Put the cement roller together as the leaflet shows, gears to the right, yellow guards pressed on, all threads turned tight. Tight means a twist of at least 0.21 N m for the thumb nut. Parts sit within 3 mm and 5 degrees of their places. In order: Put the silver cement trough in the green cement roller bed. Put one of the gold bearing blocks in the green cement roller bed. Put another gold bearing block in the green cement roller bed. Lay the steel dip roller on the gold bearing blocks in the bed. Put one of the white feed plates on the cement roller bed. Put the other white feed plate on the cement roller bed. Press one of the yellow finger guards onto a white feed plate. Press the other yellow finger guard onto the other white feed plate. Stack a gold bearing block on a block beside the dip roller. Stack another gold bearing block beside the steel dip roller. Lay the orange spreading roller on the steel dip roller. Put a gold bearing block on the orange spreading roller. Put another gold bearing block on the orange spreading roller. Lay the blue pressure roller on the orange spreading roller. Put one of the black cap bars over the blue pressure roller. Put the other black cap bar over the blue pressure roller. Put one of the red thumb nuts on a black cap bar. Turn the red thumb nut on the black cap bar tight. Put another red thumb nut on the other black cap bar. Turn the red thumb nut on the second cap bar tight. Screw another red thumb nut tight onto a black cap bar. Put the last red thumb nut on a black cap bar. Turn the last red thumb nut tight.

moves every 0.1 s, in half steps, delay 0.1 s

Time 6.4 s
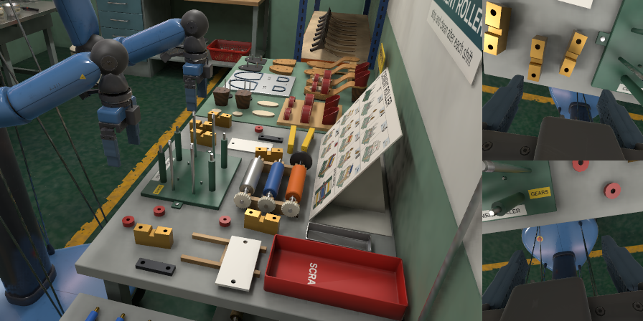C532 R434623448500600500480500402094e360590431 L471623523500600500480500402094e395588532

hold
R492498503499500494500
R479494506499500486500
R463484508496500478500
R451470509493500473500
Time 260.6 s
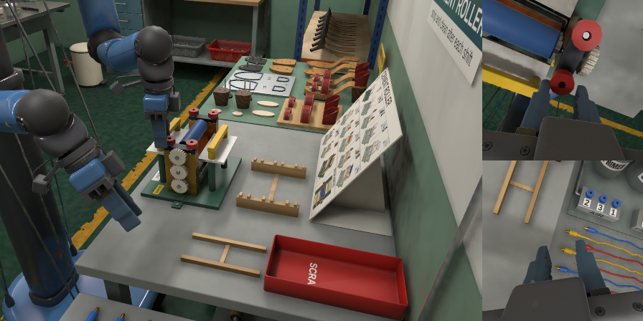C532 R457616380555582486519472406033e362581436 L457617451500600501499501400032e412579514

L550500497
L531500508
L500500516
L470498518
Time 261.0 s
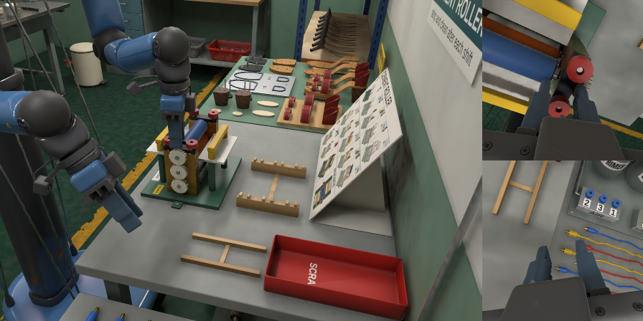C532 R457616380555583486519472406033e362581436 L466617452499600500499500400031e416578511

L469498506
L481500497
L493500495
hold
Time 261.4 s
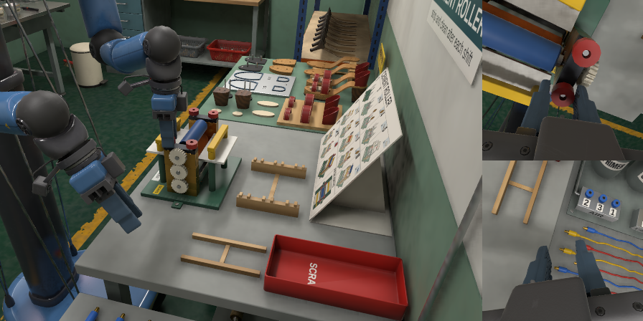C532 R457616380555582486519472406033e362581436 L461617452500600500499500400031e413579513

L502500498
hold
hold
hold
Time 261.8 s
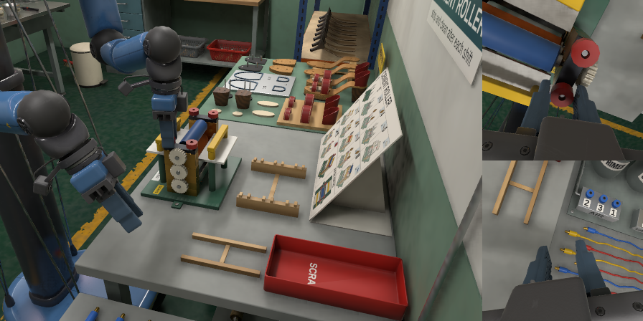C532 R457616380555583486519472406033e362581436 L461617452500600500499500400031e414579513

hold
hold
hold
hold
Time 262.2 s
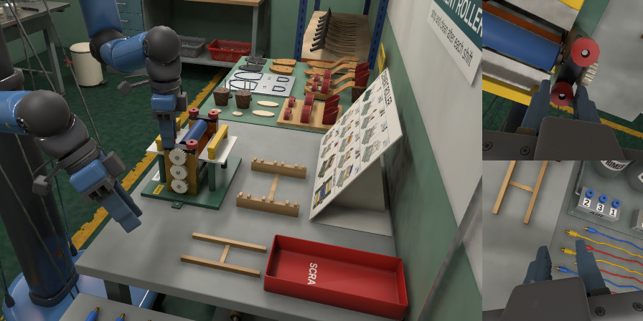C532 R457616380555582486519472406033e362581436 L461617452500600500499500400031e414579513

L478498503
L462498505
L479500495
L508500483
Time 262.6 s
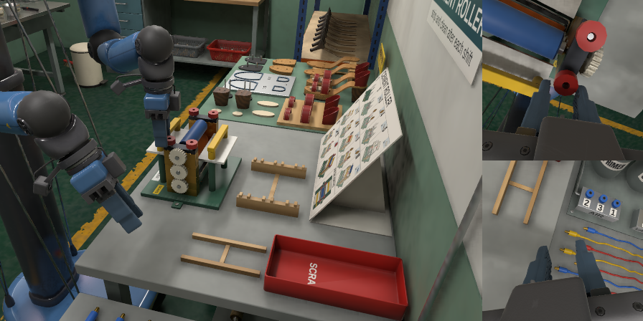C532 R457616380555582486519472406033e362581436 L456617452500600500499500400031e411579514

L534498485
L551498491
L548498497
L529500508
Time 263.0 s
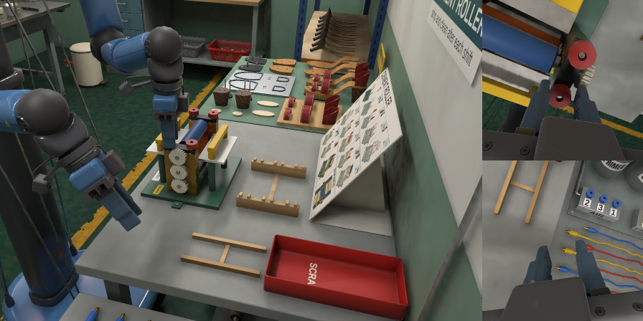C532 R457616380555582486519472406033e362581436 L464617452499600500500500400031e416578511

L494500517
L464498517
L450498507
L450500501
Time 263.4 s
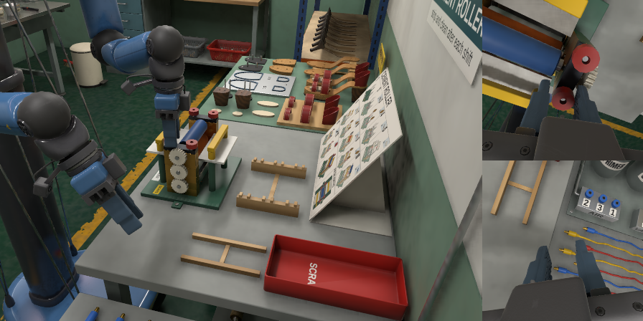C532 R457617379555583486519472406033e362581436 L460617453500600500499500400031e412579514

L476500489
L505500481
L536500483
L551500491
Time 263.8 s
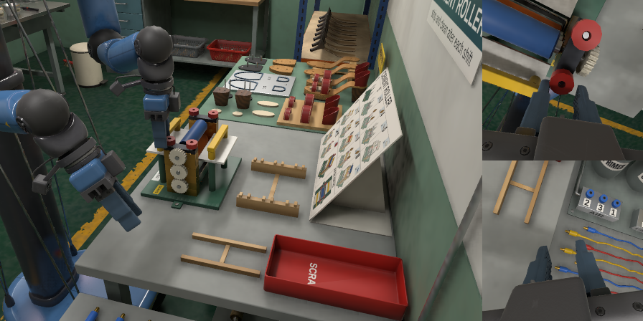C532 R457616380555582486519471406033e362581436 L459617452499600501500501400033e413578512

L546498500
L528498510
L494500515
L468500517
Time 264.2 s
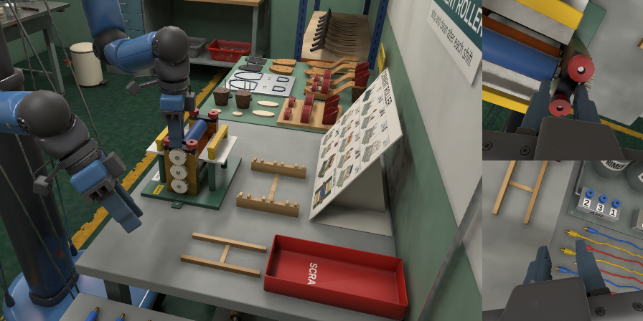C532 R457616380555583486519472406033e362581436 L465617453499600500499500400031e416578512

L470500504
L481500495
hold
hold
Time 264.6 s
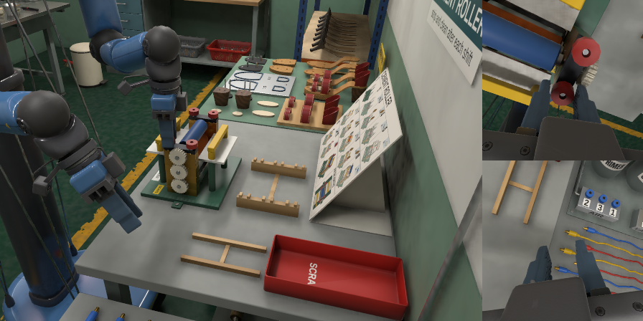C532 R457616380555582486519472406033e362581436 L460616452500600500499500400031e413579513

L502500498
hold
hold
hold
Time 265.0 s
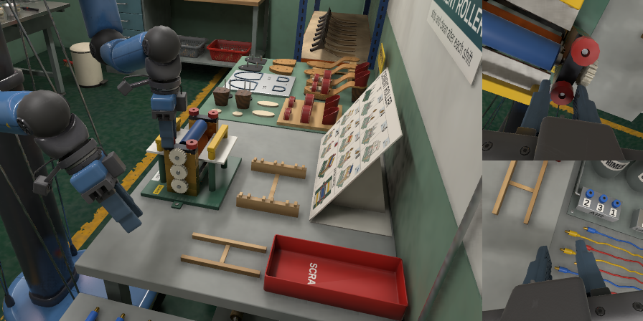C532 R457616380555583486519472406033e362581436 L461617452500600500499500400031e413579513

L500500502500500500479
hold
L500498500
hold
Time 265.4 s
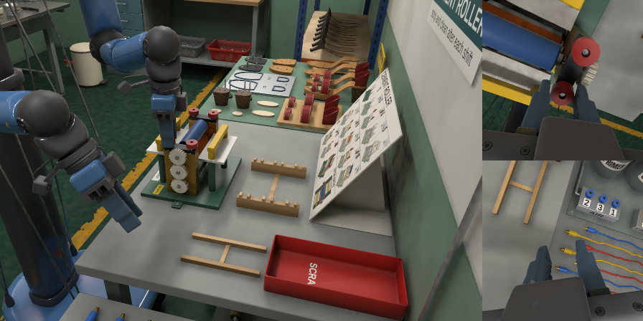C532 R457616380555582486519472406033e362581436 L461617452500600500499500400029e413579513

hold
hold
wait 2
L500500500500522500500
L500500500500546500500
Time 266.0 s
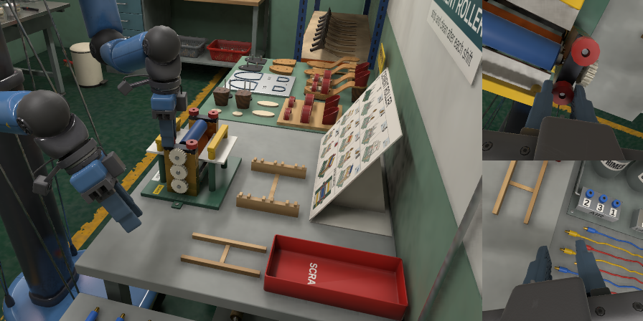C532 R457616380555582486519472406033e362581436 L461617452500600500499500400026e413579513

L500500500500554500500
L500500500500498500500
hold
hold
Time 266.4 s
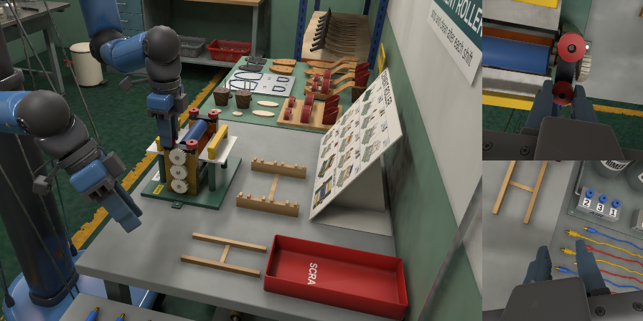C532 R457616380555582486519472406033e362581436 L461617452500600500483500401025e413579513

hold
hold
L500500500500516500500
L500500500500532500500
L500500500500528500500
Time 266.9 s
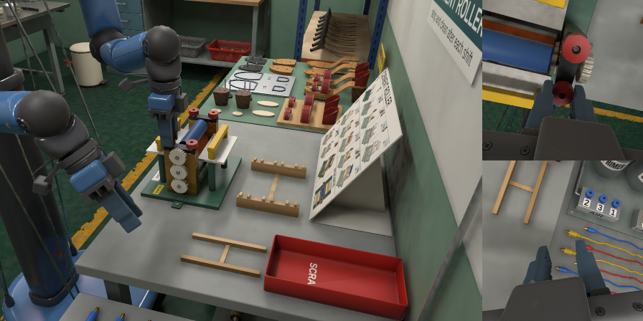C532 R457616380555583486519472406033e362581436 L461617452500600500479500402025e413579513

hold
hold
L500500500500504500510
L500500500500502500508
hold
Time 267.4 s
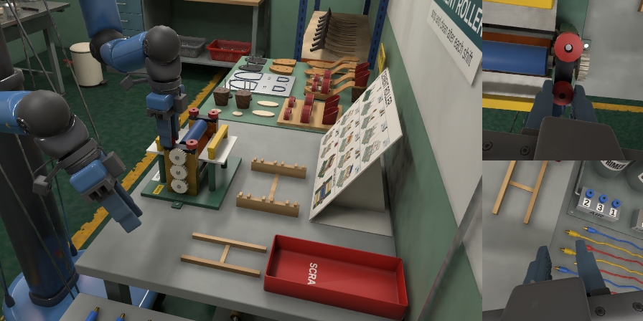C532 R457616380555582486519472406033e362581436 L461617452500600500469500405025e413579513

hold
L500500500500502500500
hold
L500496500
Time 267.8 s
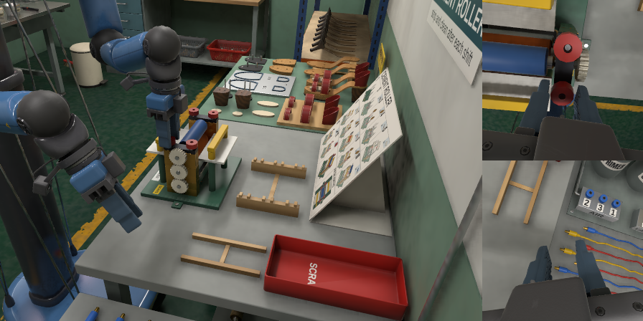C532 R457616380555583486519472406033e362581436 L461617452500600500468500405033e413579513

L500484500
L500472500
L506476503497502496500
L518484510495506491500
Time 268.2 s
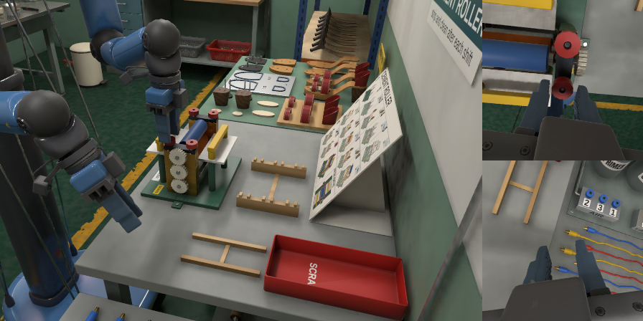C532 R457616380555583486519472406033e362581436 L461612452501600499467500406033e414578513

L536482523494514483500
L552472539492522475500
L567458559494528469500
L579446574499534464500
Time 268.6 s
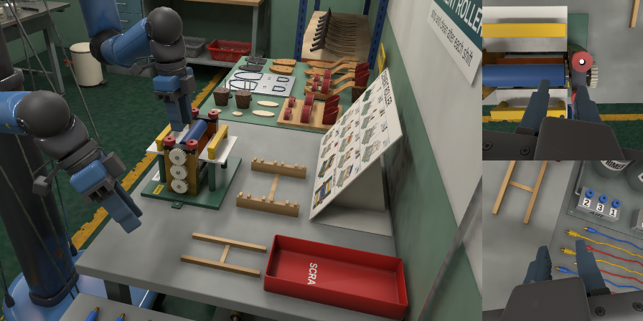C532 R457616380555583486519472406033e362581436 L470607459515599493455501411033e412580517

L584440579503536461500
L586440579507536461500
L579444576509532462500
L573448571509528464500
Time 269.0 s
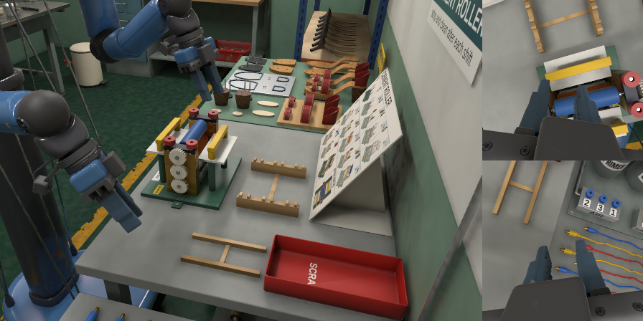C532 R457616380555582486519472406033e362581436 L490593479543590488434522428033e409581525

L556458555508522471500
L539472537507514479500
L521486519505506489500
hold
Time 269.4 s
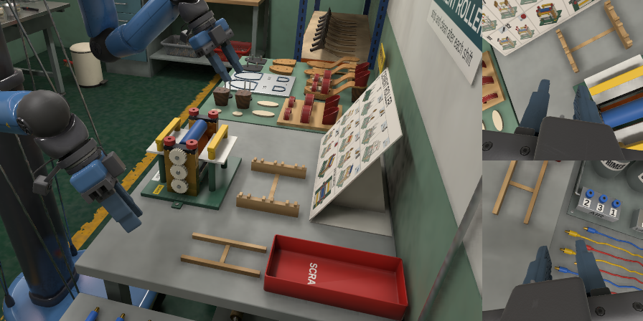C532 R457616380555582486519472406033e362581436 L499586488555583486430536438033e408581527

hold
hold
hold
hold
L484510484497494506500
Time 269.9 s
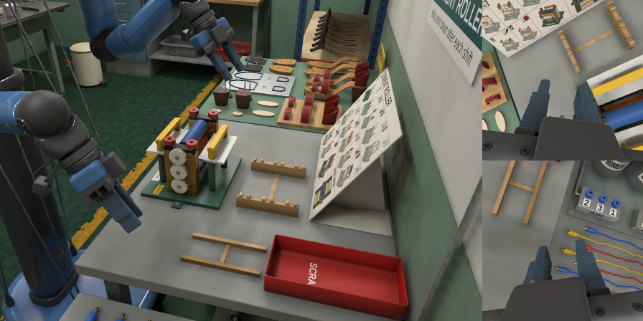C532 R457616380555583486519472406033e362581436 L499586488555583487431536438033e408581527

L463524467492484515500
L447534451491476523500
L435542440490472528500
L428546435490468530500
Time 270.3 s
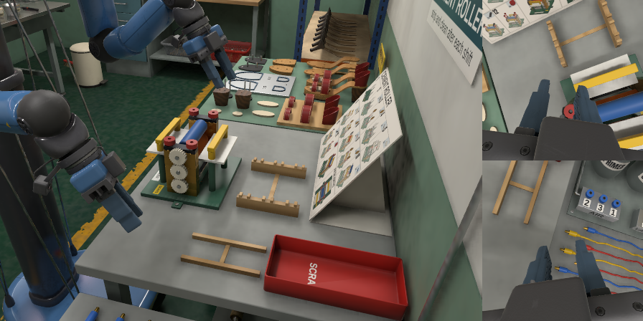C532 R457616380555583486519472406033e362581436 L490592479545588489436523427033e408581525

L424550434492464529500
L424548432494464531500
L424548434496464531500
L431542439498466527500
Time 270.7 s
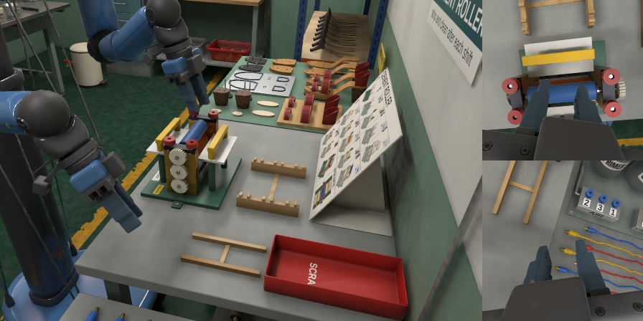C532 R457616380555583486519472406033e362581436 L474603464527596494455507411033e409580520

L440538446497470525500
L454528458499476518500
L468522472500484514500
L484520486500492512500
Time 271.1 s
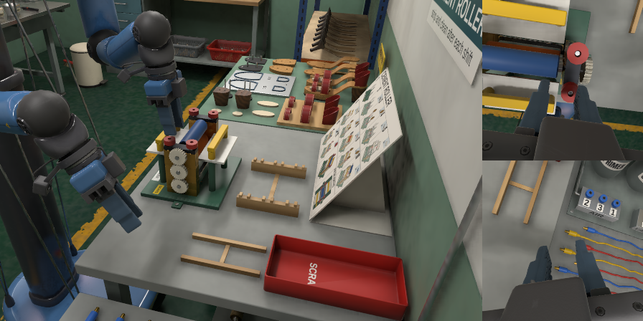C532 R457616380555583486519472406033e362581436 L463610454514599497473501404033e410580516

L495520497502498514500
L500520502504500514500
L502518502502500512500
L500510500501500508500
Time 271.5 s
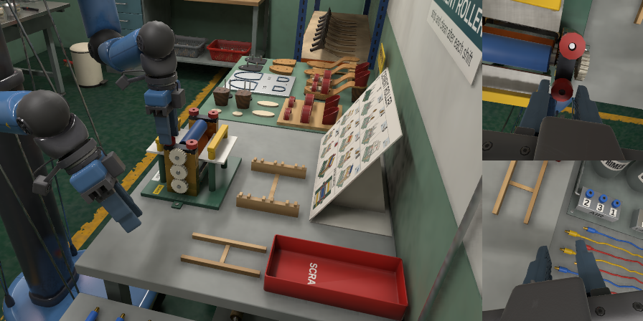C532 R457616380555583486519472406033e362581436 L461616452503600499477500403033e413579514

hold
hold
hold
L500500500500500500477
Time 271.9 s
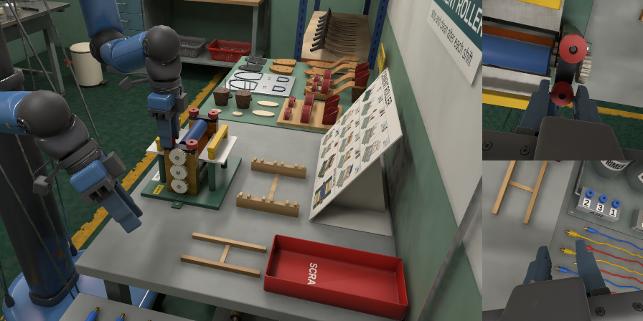C532 R457616380555583486519472406033e362581436 L461616452500600500477500403033e413579513

hold
hold
hold
hold
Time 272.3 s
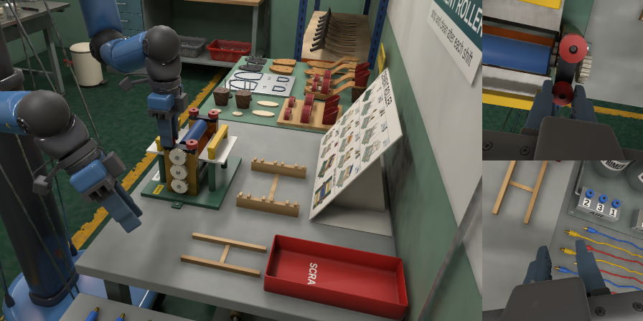C532 R457616380555583486519472406033e362581436 L461616452500600500477500403026e413579513

hold
hold
L500500500500520500500
L500500500500540500500
L500500500500548500500
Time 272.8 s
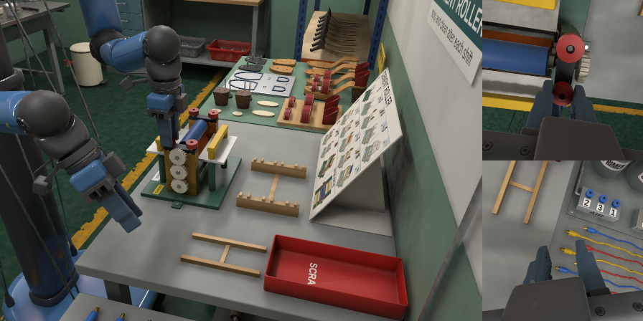C532 R457616380555583486519472406033e362581436 L461616452500600500468500405025e413579513

L500500500500548500500
L500500500500532500500
hold
hold
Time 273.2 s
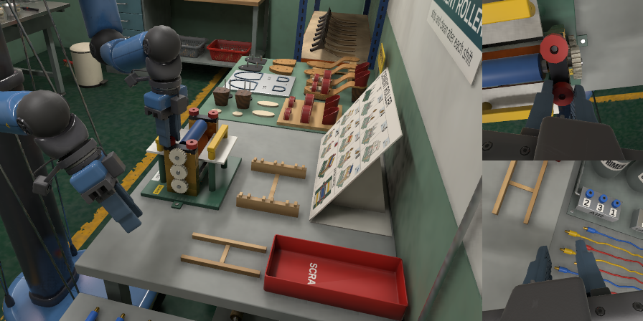C532 R457616380555583486519472406033e362581436 L461616452500600500446500416025e413579513

L500500500500506500510
L500500500500506500509
hold
hold
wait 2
